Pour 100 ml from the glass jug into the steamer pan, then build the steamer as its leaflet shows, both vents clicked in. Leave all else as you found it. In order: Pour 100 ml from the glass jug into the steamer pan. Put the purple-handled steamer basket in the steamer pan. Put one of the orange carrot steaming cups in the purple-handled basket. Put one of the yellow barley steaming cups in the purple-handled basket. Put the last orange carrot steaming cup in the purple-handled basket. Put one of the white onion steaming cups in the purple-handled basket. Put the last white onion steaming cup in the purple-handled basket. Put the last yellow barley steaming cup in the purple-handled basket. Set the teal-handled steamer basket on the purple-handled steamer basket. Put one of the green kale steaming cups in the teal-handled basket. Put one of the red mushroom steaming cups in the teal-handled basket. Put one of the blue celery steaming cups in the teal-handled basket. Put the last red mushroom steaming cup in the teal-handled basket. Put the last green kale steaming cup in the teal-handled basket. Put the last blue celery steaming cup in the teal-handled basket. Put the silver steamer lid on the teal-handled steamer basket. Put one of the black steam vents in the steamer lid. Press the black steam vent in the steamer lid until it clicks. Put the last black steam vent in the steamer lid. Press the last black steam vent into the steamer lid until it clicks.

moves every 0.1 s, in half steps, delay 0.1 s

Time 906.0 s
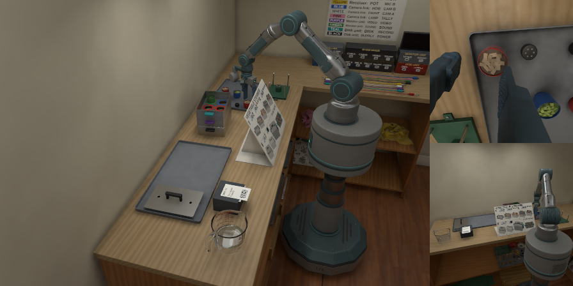C535 R537760747500600500427500569058e590632700

hold
hold
R500496497
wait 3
R500498497500512500500
R499498499500526500500
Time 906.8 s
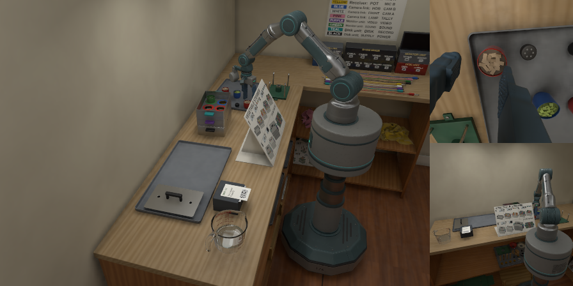C535 R537760747500600500428500569058e590632700

R499498501500532500500
R499496501500530500500
R500496500500530500500
R498498499500530500500
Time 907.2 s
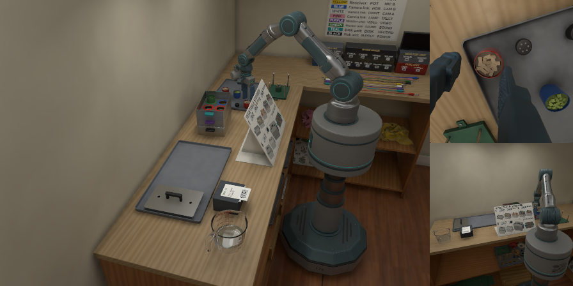C535 R537760748500600500445500584058e590632700

R497504501501518498500
R496510503
R497526501500500500500
R501540498
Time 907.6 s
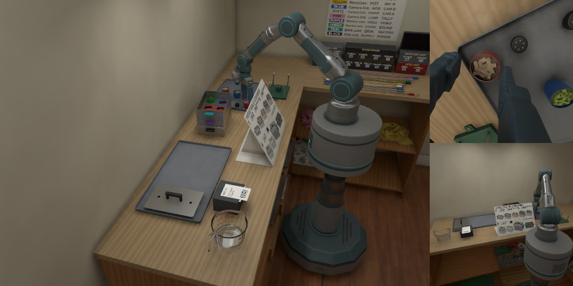C535 R536762749501600500455500589058e589634701

R505538496
R503524495502500501500
hold
hold
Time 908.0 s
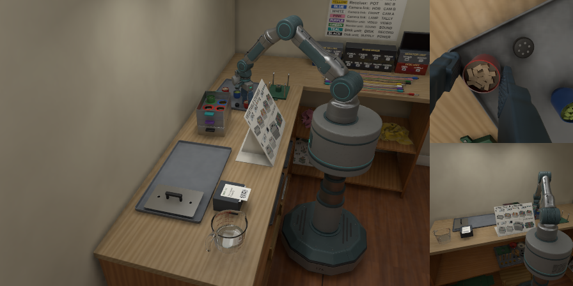C535 R536769748500600500455500589058e587638703

hold
R503498499500500500483
hold
hold
hold
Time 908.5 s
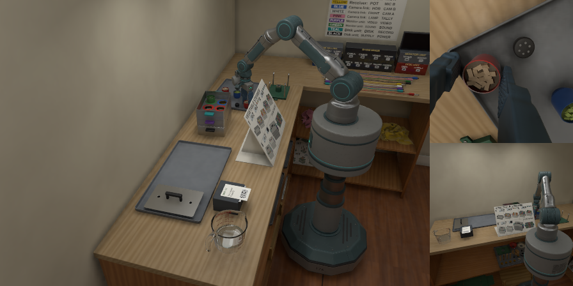C535 R536769748500600500455500589055e587638703

hold
hold
R501496498500500500493
R501496498500500500504
hold
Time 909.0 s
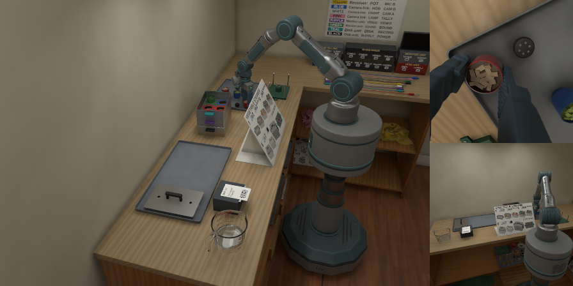C535 R536769749500600500455500589046e587638703

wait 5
R502480496
R502460496
R501444498
R500438496500498500500
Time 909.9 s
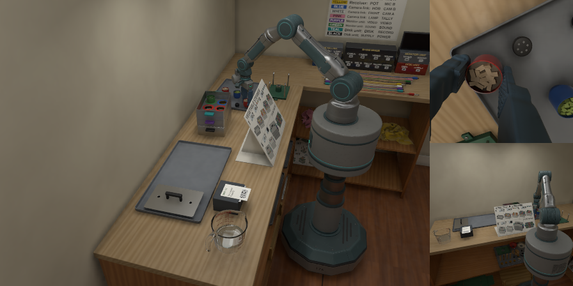C535 R536765749500600500455500589046e588636702

R488428487500488500500
R477422475500476500500
R467426468500468500500
R463436465500464500500
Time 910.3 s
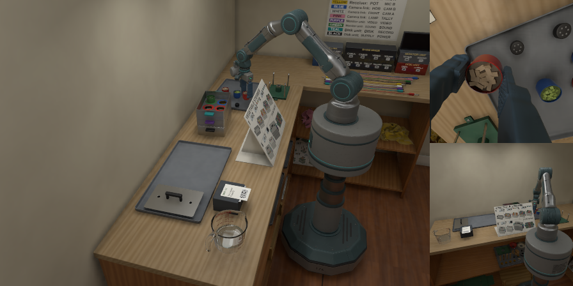C535 R533751746500600500447500585046e591629696

R461442465498462499500
R463442464498462499500
R463444464499462501500
R460450461499462501500
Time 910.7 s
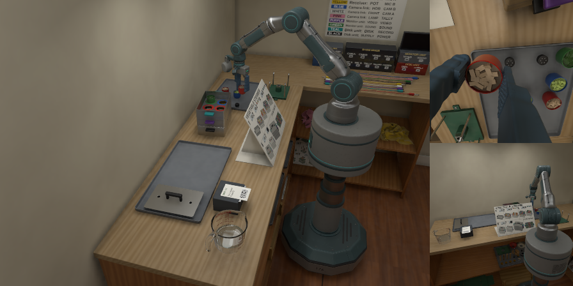C535 R525738739501600500426500567046e590625690

R458458459500462500500
R454466456500464500500
R452472456500464500500
R452478454498462501500
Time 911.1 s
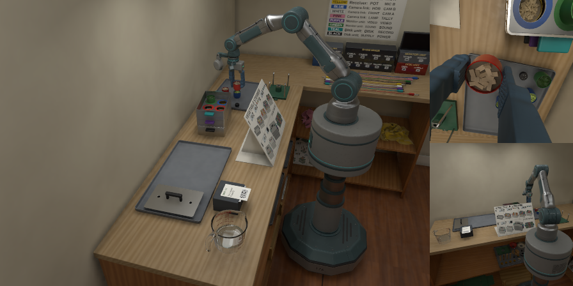C535 R516729731500600500410500544046e588624685

R449484452499462503500
R447490450501462502500
R445494449500462500500
R445498448500462500500
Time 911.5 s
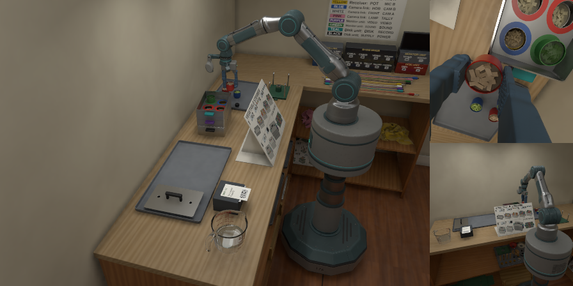C535 R504726721500600500401500516046e583626680

R445498446498464500500
R445496447498464502500
R445496449500462502500
R446498449500462502500
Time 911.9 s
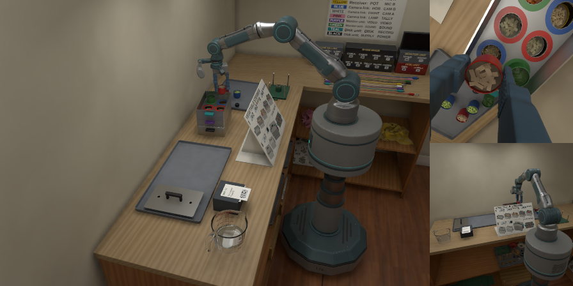C535 R492726710500600500401500488046e576632676

R445498448500462502500
R445498450500464500500
R451498453500466500500
R458498460499472502500
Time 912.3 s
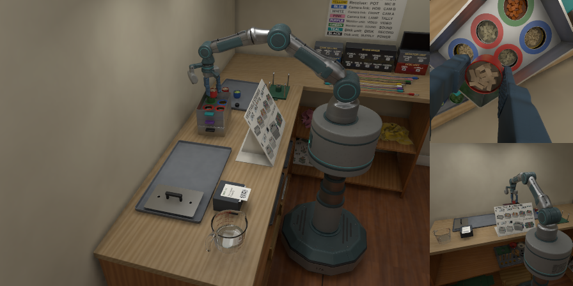C535 R479726699500600500408500461046e568640671

R478498477499484502500
hold
hold
hold
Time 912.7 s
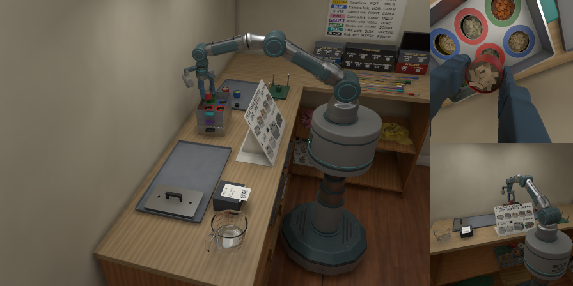C535 R473727694500600500414500449046e564646669

R503496499
hold
hold
R504498500
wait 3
R503522502
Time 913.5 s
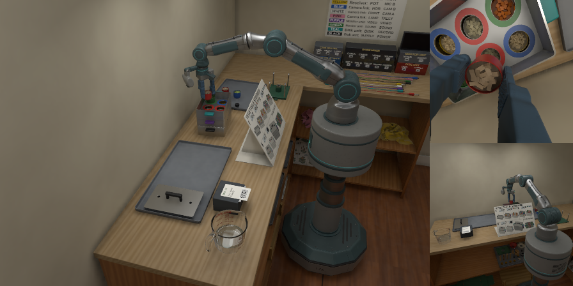C535 R473726694500600500414500449046e564645669

R503546502
R503560502
R504554500
R505542499
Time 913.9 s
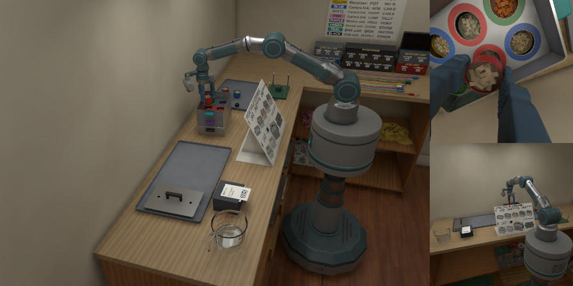C535 R473735695500600500414500449046e563648670

R503524499
R503514499
R503510499
R503506499
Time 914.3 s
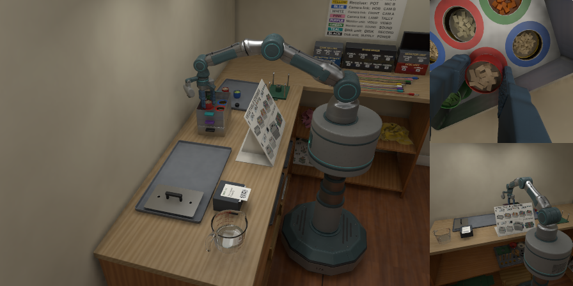C535 R474742695500600500414500449046e562650670

R503500499
hold
hold
R503498499500498500510
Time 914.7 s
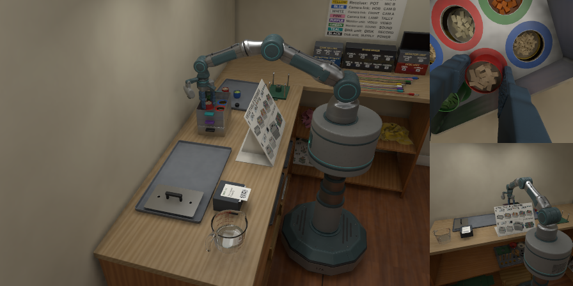C535 R474743694500600500414500449046e562650670

R503498499500498500509
R503498499500500500500
hold
R503494499
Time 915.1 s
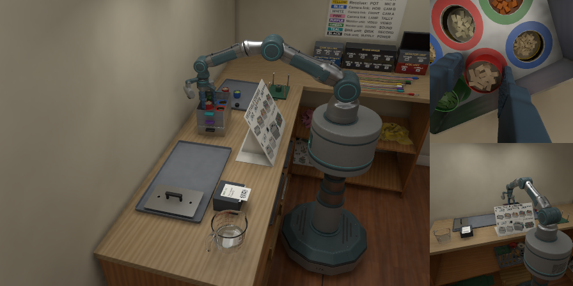C535 R473743694500600500414500448055e562651670

R503490499
R501470498
R501436498
R511416513
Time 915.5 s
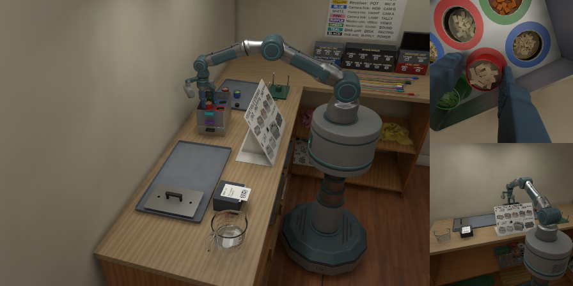C535 R473741694500600500414500449055e562650670

R525416536
R538434561500500500503
R548454579
R555472587
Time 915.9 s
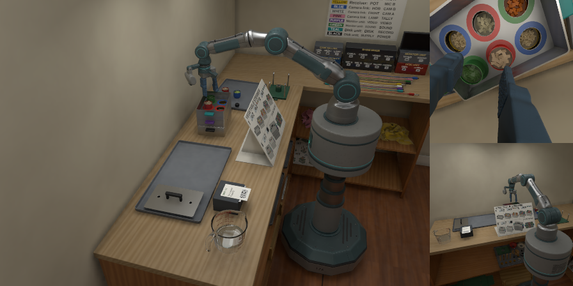C535 R477725701499600500414500449055e567642673

R555484590
R555494590
R555504590
R554514589
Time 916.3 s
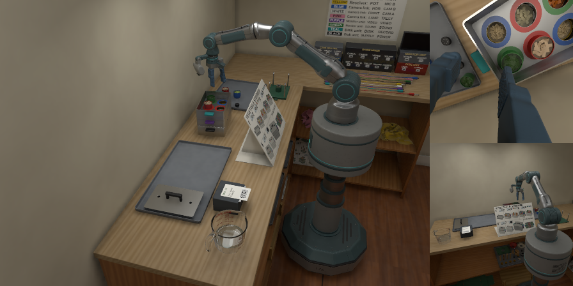C535 R489721720500600500414499448058e574637681

R551528585
R550540580500498500500
R547550576
R547556572
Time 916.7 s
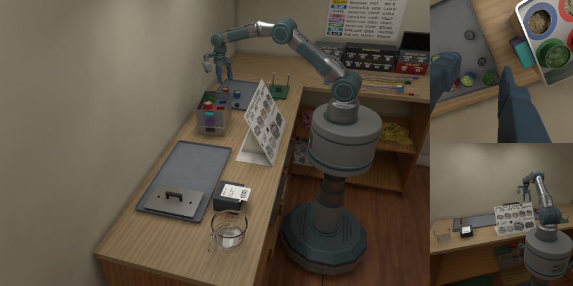C535 R500727739499600499415499448058e578638691

R544562570
R542564569
R543564567
R543562567
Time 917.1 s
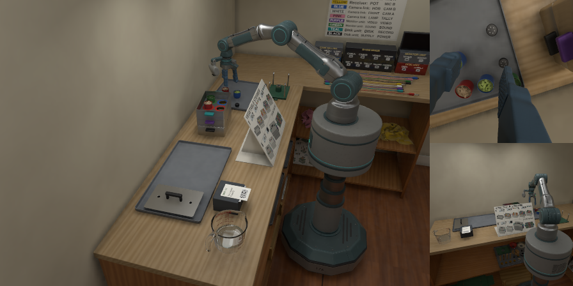C535 R509741755500600499415499448058e580644700

R543562567
R538558559
R531546548
R520528532
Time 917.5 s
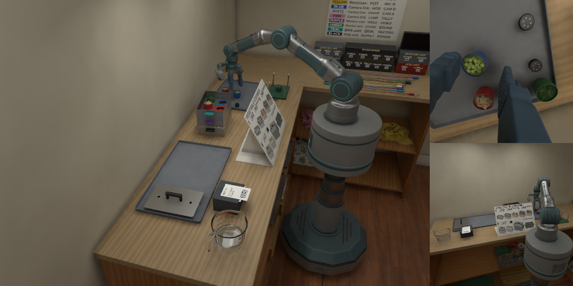C535 R518755770500600499415499448058e582653710

R510510514
hold
hold
hold
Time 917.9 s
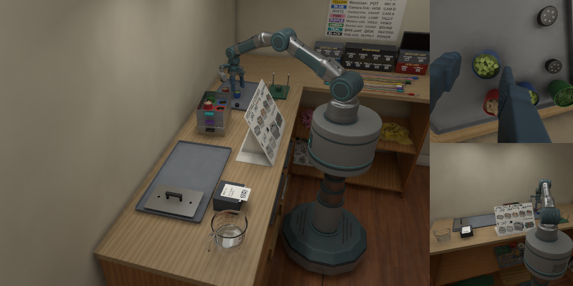C535 R520759774500600500415499448058e583657713

hold
hold
R501496494
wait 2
R501498498
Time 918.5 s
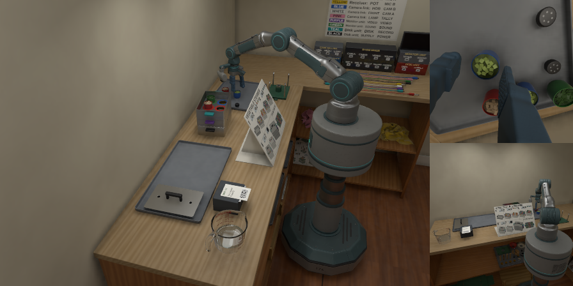C535 R520759774500600500415500448058e583656712

hold
R501502498
R499508497
R499522497501498498500
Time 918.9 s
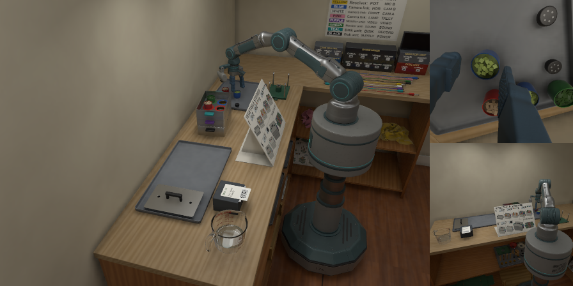C535 R520760774500600500415500448058e583657712

R501538498
R504542498500500500500
R504530498
R503514499
